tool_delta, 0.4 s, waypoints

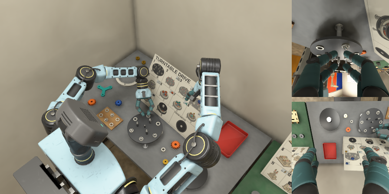R 198 931 680, 0 100 0, -71 0 70, 112, tips 19 -66 131, 19 66 131, -19 66 131, -19 -66 131. L -48 1209 835, 8 73 -68, 99 0 12, 13, tips 18 15 131, 19 -14 131, -19 -14 131, -19 14 131. Base. Camera 1310, -3 79 61, 100 4 0

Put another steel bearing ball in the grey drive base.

R501501500500500500500 L551346480482499480501t500500500i500499500m500499500r500500500 B500500500
